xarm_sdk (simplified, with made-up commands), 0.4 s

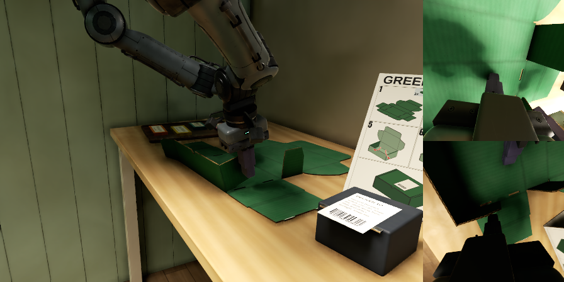R 378 -145 60, 24 13 -96, 97 -5 24, 0. L 455 -23 16, 8 -34 -94, -3 -94 34, 0. Base. Camera 11 -723 322, 41 87 -28, 90 -43 0
right.set_servo_cartesian([378.2, -145.2, 60.0, 166.1, -8.0, 89.1])
right.set_gripper_position(0)
left.set_servo_cartesian([455.5, -23.1, 16.2, 160.0, -4.9, -0.1])
left.set_gripper_position(0)
base.move(0.0, 0.0, 0.0)

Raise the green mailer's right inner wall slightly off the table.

right.set_servo_cartesian([387.6, -180.1, 64.0, 169.4, -8.3, 72.5])
left.set_servo_cartesian([453.3, -21.9, 10.3, 160.2, -4.9, -0.1])
base.move(-0.1, 0.0, 0.0)
